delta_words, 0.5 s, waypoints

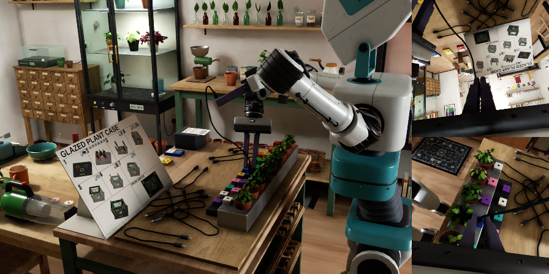R 137 599 1393, -12 86 -49, -97 -1 22, 17. L 38 359 1359, -79 50 34, -44 -7 -90, 4. Base. Camera 721, -1 33 94, 100 3 0

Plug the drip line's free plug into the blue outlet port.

R right 3 up 8 away 7 tipaway 0 L down 1 close 3 B500500500
